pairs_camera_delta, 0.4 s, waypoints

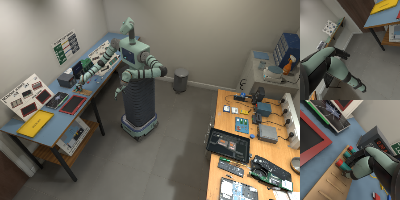R -798 -114 2128, 2 72 70, -94 -22 25, 16, tips 12 24 105, 20 53 106, 5 53 105. L -252 -32 1574, 2 72 70, 69 -52 51, 81, tips 13 10 103, 18 -89 104, 3 -89 105. Base. Camera 1413, -2 -72 -70

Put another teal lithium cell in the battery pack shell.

R: position x=+0 y=-2 z=-2 grip=-16 thumb thumb_x=+1 thumb_y=+9 thumb_z=-2 index index_x=-1 index_y=-4 index_z=-1 middle middle_x=+0 middle_y=-3 middle_z=-1 | L: position x=+0 y=+0 z=+0 rotation rx=+0.1 ry=+0.0 rz=+0.0 | base forward=+0 left=+0 turn_left=+0.0
